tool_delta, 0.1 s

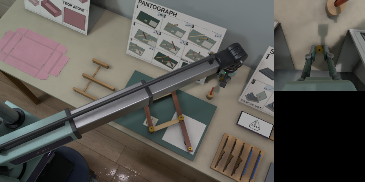R 353 1221 587, 0 100 -1, -93 0 37, 23. Base. Camera 1239, -5 92 40, 100 5 0

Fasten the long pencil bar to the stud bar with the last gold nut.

R500500465500500500477 B500500500
